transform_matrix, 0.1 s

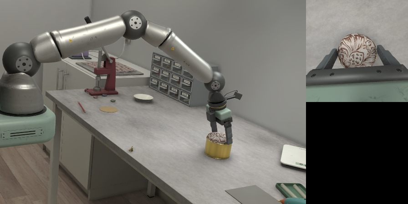R 740 -235 78, 31 -6 -95, -20 -98 0, 98. Base. Camera -359 -1288 610, 56 78 -28, 83 -55 12
matrix: 0.930 -0.196 0.312 0.740 -0.186 -0.981 -0.062 -0.235 0.318 0.000 -0.948 0.078; gripper: 0.098
base: 0.000 0.000 0.000

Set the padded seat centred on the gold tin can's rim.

matrix: 0.930 -0.197 0.310 0.740 -0.187 -0.981 -0.061 -0.235 0.316 -0.001 -0.949 0.077; gripper: 0.110
